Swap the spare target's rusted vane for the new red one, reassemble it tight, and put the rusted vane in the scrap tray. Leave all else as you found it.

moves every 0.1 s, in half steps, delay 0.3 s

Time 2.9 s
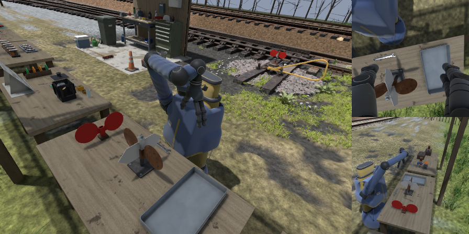C534 R528635459500600500552500414152t500408677i515590678m485590678e468593550

R501498502
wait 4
R503498501
hold
hold
hold
Rt500501500i500499500m500499500
Rt500509500i500491500m500491500
Rt500512500i500488500m500488500e508494507
Rt500511499i500489499m500489499
Rt500508499i500490499m500490499
R501498502t500507500i500489500m500489500
Rt500506500i500488500m500488500
Rt500506500i500488500m500488500
Rt500507500i500488500m500488500
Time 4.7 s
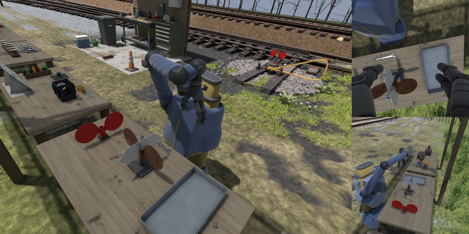C534 R528635459500600500552500415131t500422676i515576678m485576678e469592551

Rt500508500i500488500m500488500
Rt500508500i500488500m500488500
Rt500509500i500488499m500488499
Rt500509500i500488493m500488493
Rt500510500i500488488m500488488
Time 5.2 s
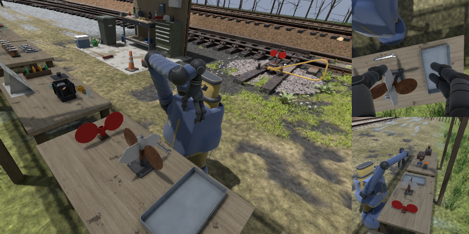C534 R528635459500600500552500414103t500432677i515558678m485558678e469592551

Rt500510500i500487484m500487484
Rt500510499i500489488m500489488
Rt500512492i500489494m500489494
Rt500512486i500490498m500490498
Rt500512484i500494500m500494500
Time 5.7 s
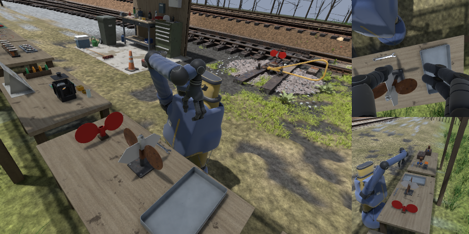C534 R528635459500600500552500414069t500446677i515537666m485537666e469592551

Rt500511489i500495500m500495500
Rt500508495i500496500m500496500
Rt500507499
Rt500505500
Rt500506500
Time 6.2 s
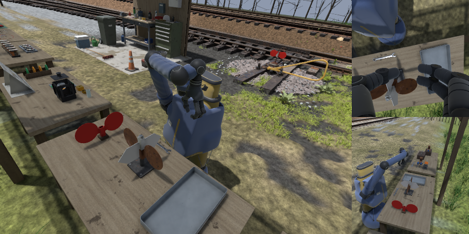C534 R528635459500600500552500414037t500465660i515525660m485525660e469592551

Rt500504499
Rt500506497i500496498m500496498
Rt500501499i500499499m500499499
Rt500503499i500497499m500497499
Rt500500502i500502501m500502501
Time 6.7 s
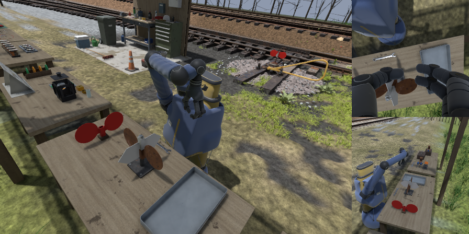C534 R528635459500600500552500414025t500474659i515522660m485522660e469592551

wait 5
R504496503
hold
hold
hold
hold
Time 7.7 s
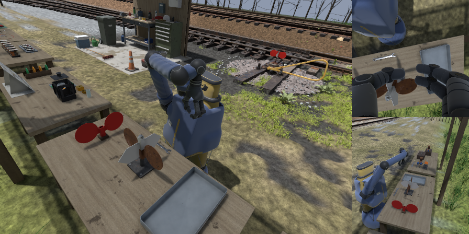C534 R528635459500600500552500414022t500477659i515521660m485521660e469592551

R503496501
R503488501e503488501
R501480502e503480501
R501474502e500474500
R501470502e497472499
R503462501e497464499
R503456501e497460499
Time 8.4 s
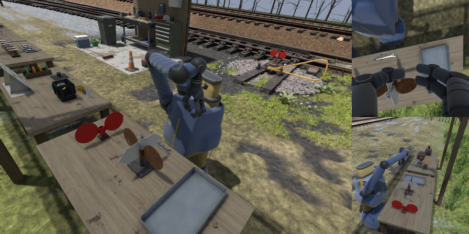C534 R528632459500600500552500414022t500477659i515521660m485521660e470590551

R501452502e497458499
R501446502e496458500
R501448502e496458500
R503454501e497460499
R504458503e497460499
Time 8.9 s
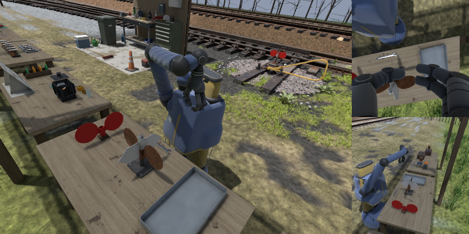C534 R528622459500600500552500415022t500477659i515521660m485521660e470580551

R504458503e497460499
R501460502e497460499
R501458502e497460499
R503458501e499460498
R503456501e497460499
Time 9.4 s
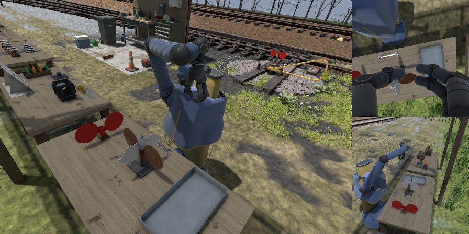C534 R528610459500600500552500414022t500477659i515521660m485521660e469569551

R503458501e497460499
R501458502e497460499
R501460502e497460499
R501456502e497460499
R504456503e497460499
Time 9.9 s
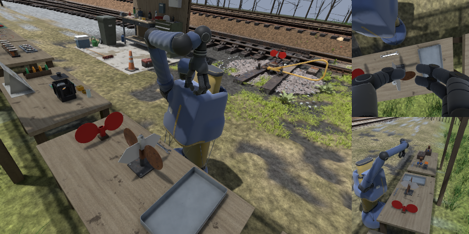C534 R528599459500600500552500414022t500477659i515521660m485521660e469558551

R504456503e497460499
R503458501e497460499
R501458502e497460499
R501458502e497460499
R501458502e497460499
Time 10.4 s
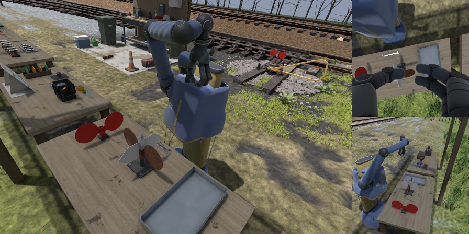C534 R528588459500600500552500414022t500477659i515521660m485521660e469547552

R503458501e498460496
R504458503e498460496
R503454501e497458499
R501456502e497460499
R501458502e497460499
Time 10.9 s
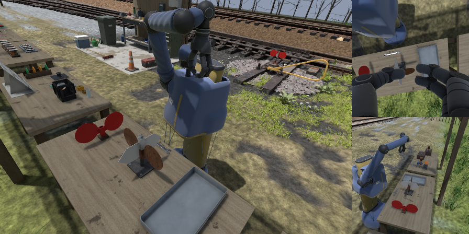C534 R528578459500600500552500414022t500477659i515521660m485521660e469536551

R504458503e497460499
R504458503e499460498
R503458501e497460499
R501456502e497460499
R501456502e497460499
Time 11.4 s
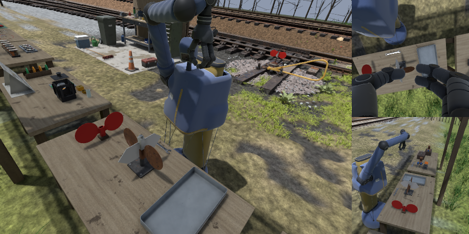C534 R528566459500600500552500414022t500477659i515521660m485521660e469525551

R502456504e497460499
R504458503e498460496
R503458501e498458496
R503456501e498458496
R503456501e497458499
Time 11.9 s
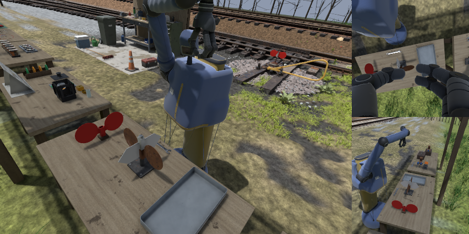C534 R528556459500600500552500414022t500477659i515521660m485521660e469514552

R502454504e497458499
R502454504e497458499
R501458502e499460498
R503464501e500460496
R503470501e500462496
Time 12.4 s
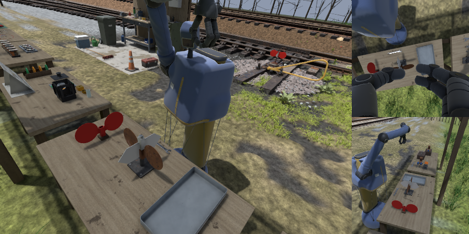C534 R528544459500600500552500414022t500477659i515521660m485521660e469502551

R503478501e499474498
R504484503e497486499
R502490504e497496499
hold
hold
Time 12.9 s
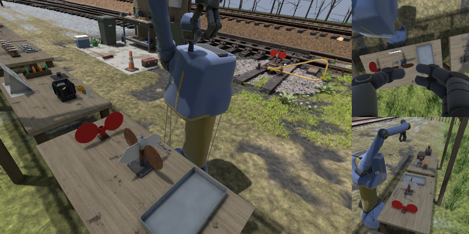C534 R528536459500600500552500414022t500477659i515521660m485521660e470492551

hold
B499501501
B496506504
B490515509
B484525515
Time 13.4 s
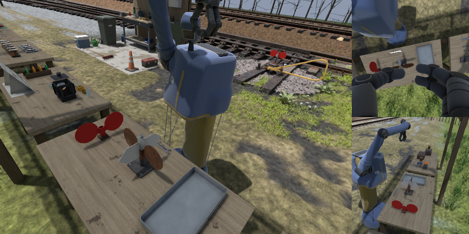C534 R528535459500600500552500414022t500477659i515521660m485521660e470492551

B477534521
B471541526
B467547530
B464552532
B462555534
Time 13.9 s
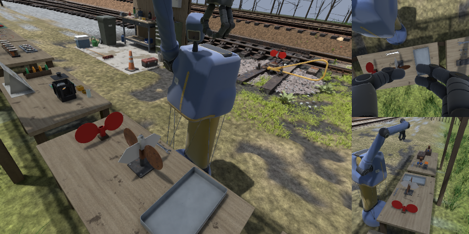C534 R543535454500600500555500417022t500477659i515521660m485521660e482492543

B461555535
B462554534
B465550532
B469545528
B474538524
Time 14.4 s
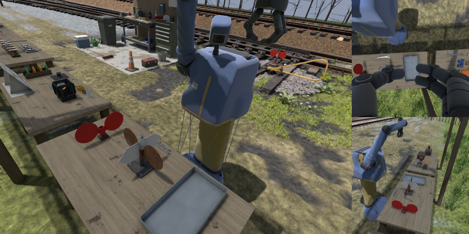C534 R589535443500600500565500424022t500477659i515521660m485521660e517492525

B480530519
B487521513
B493511506
hold
R498498505
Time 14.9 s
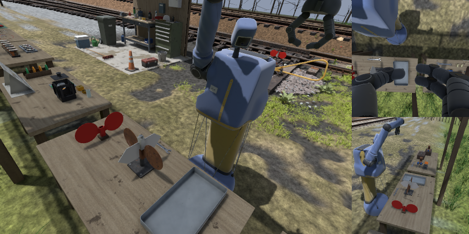C534 R628535437499600500572501431022t500477659i515521660m485521660e546492512

hold
hold
hold
hold
hold
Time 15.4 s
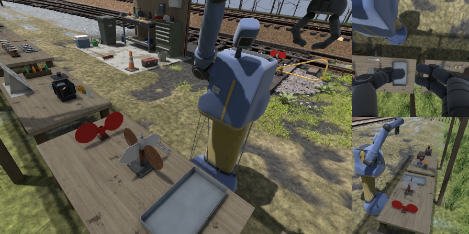C534 R630535437500600500573500431022t500477659i515521660m485521660e550492511

hold
hold
R502498504500502500500
R500498504502506499500
R496498506504510498500
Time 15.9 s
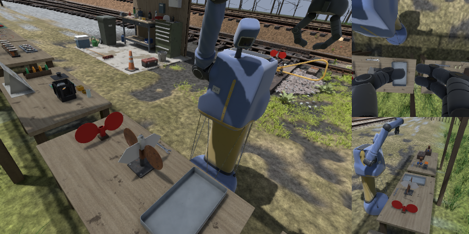C534 R631535437500600500573500431022t500477659i515521660m485521660e551492511

R493498508507516496500
R491498509509522496500
R489498510511528495500
R487498511513532496500
R486498512515538495500
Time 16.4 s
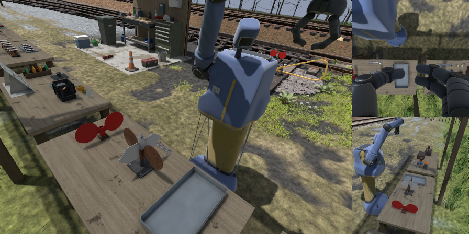C534 R630535438501600503567501426022t500477659i515521660m485521660e549492511

R484498508517542494500
R481498507519548493500
R479498503519552493500e455500513
R480498501521558492500e454500516
R480498496523562493500e448504512
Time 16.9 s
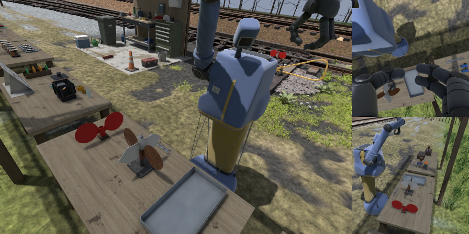C534 R627535440509599514541509409022t500477659i515521660m485521660e541492512

R477502489528564493500e443506510
R473502482528568493500e439508512
R471504477528572493500e438508515
R467508469530576494500e435510517
R462512463532578493500
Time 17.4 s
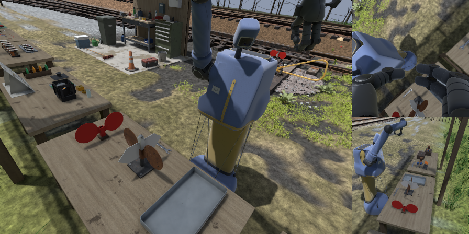C534 R621535439525593526491529405022t500477659i515521660m485521660e528493514

R455518455533582495500
R447524446536584496500
R439530441536584496500
R429540437538586497500e428522526
R420548437539586498500e427524527
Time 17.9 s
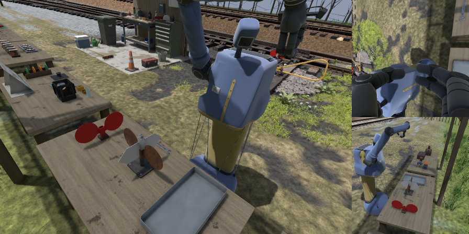C534 R611538430549583526437555445022t500477659i515521660m485521660e511496518

R405558435539588498500e429524528
R396566438540588500500e435522530
R388578441540588500500e435526530
R379588448541588502500e437528531
R370594459540586505500e440528532
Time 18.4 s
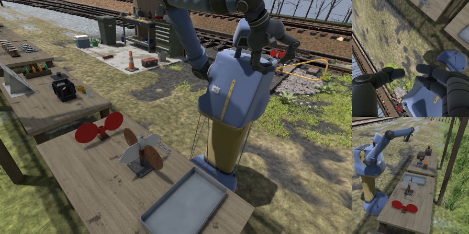C534 R591550413566574509427563526022t500477659i515521660m485521660e492503524

R361602471540584505500e442530531
R358608483538582506500e444530532
R357612495539580507500e448530530
R358612510538578508500e452530528
R358614523537576511500e454530529
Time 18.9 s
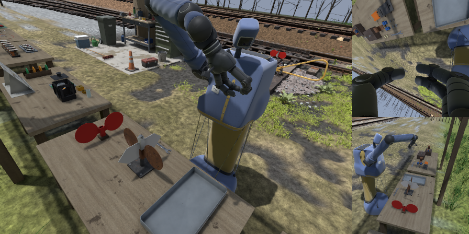C534 R557574400564575485475539589022t500477659i515521660m485521660e474511532

R358614537535572512500e456530528
R366608549535568512500e460530527
R375604558533564513500e465530524
R381596566531560514500e469528522
R389590573529556514500e470526521
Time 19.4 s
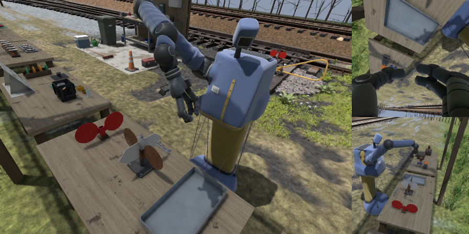C534 R517605403545585474540506591022t500477659i515521660m485521660e459521541

R399580575526550516500e473526518
R408574576526546516500e477526516
R419564576523542515500e478524513
R429556573521538516500e481522512
R436548569519532515500e483520511
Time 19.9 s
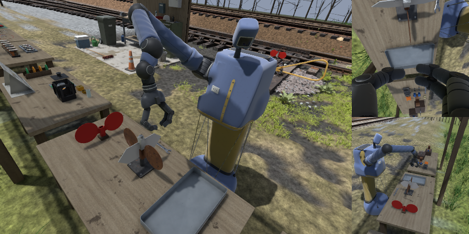C534 R485631421523595480582492557022t500477659i515521660m485521660e449529549

R446538562518528514500e486518507
R456530555514524511500e487516506
R465524546512518510500e489514505
R474520537511514508500e492512502
R481514529508512507500e495508498
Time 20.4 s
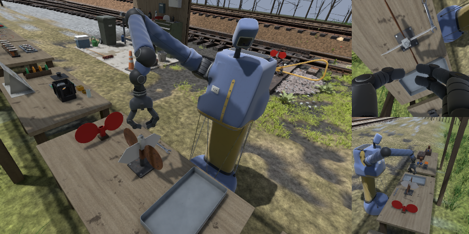C534 R465647441507599492597495525022t500477659i515521660m485521660e443535554

R491508518504508504500e496506500
R498500510e497504499
R502498504501500502500e498504496
Re499504494
hold
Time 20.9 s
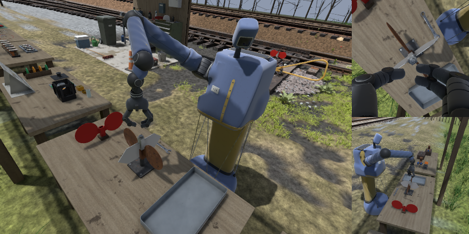C534 R457652450501600499599499512022t500477659i515521660m485521660e441537556

hold
hold
hold
R506494499
hold
hold
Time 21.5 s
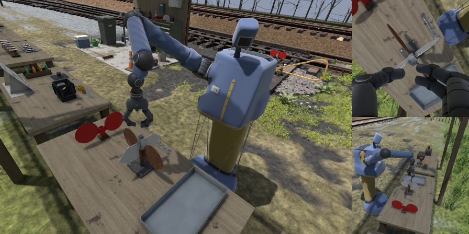C534 R457652451500600500599500512022t500477659i515521660m485521660e441537556

R504498498
hold
R503500501
R503512501
R504528500
R504544498
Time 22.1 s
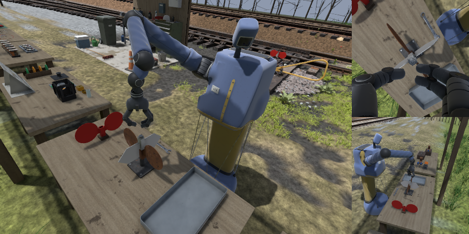C534 R457652450500600500599500512022t500477659i515521660m485521660e441537556

R502550499
R503544501
R503530501
R503516501
hold
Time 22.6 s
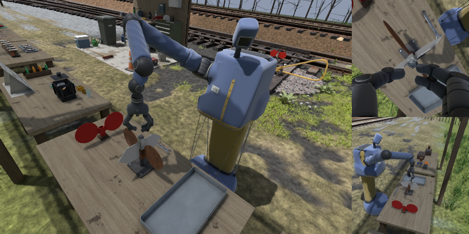C534 R457661450500600500599500512022t500477659i515521660m485521660e439542554

R504496500
hold
hold
hold
hold
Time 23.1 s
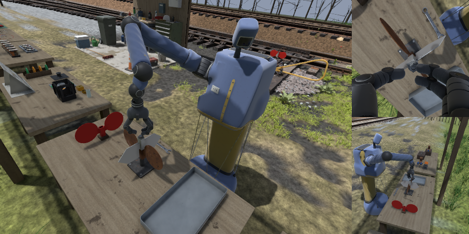C534 R457665450500600500599500512022t500477659i515521660m485521660e437545553

R506512504503486501500e501502493
R509526505503474501500e500504491
R511530504500476500500
R506522504500486500500t500505500i500496500m500496500
R504514503500494500500t500506500i500495500m500495500
R502506499
